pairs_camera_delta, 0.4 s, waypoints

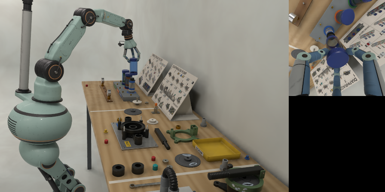R -80 -261 2010, 19 90 40, 87 -34 36, 52, tips 0 -33 146, 30 18 146, -30 17 146. Base. Camera 641, 5 -95 -30

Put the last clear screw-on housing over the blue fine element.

position x=+1 y=+0 z=-2 rotation rx=+0.1 ry=+0.0 rz=+0.1 grip=-15 thumb thumb_x=+0 thumb_y=+21 thumb_z=-8 index index_x=-28 index_y=-14 index_z=-13 middle middle_x=+28 middle_y=-14 middle_z=-12 | base forward=+1 left=+5 turn_left=+0.4
